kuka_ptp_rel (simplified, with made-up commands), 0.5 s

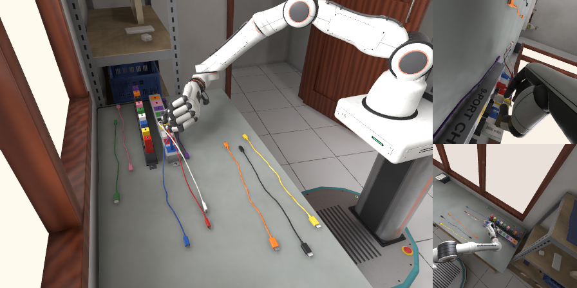R joints 38 66 68 -71 -89 -4, 796 -250 73, 93 11 -34, -12 99 0, 5, tips 24 47 154, 25 87 157, 9 61 105, -14 57 94, -30 56 85. Torso joints 566. Base. Camera 881 637 651, -25 -76 -61, -95 31 0

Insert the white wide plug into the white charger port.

PTP_REL {A1 -0.91, A2 5.51, A3 -16.28, A4 -10.22, A5 -7.96, A6 17.68}
GRIP(5.6)
